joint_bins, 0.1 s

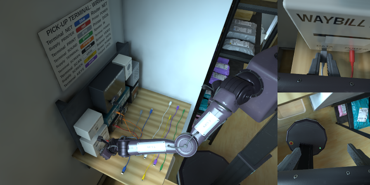R joints -5 14 -53 115 -7 -108 39, 262 -21 110, 2 -17 -99, 35 -92 16, 110. L joints -13 49 29 50 -38 -16 48, 361 754 60, 47 31 -83, 55 -83 0, 15. Torso joints 914. Base. Camera -181 835 1110, 59 -35 -73, -51 -86 0

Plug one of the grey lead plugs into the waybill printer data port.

128 128 128 128 128 128 128 255 132 129 126 125 128 128 127 0 128 128 128 128
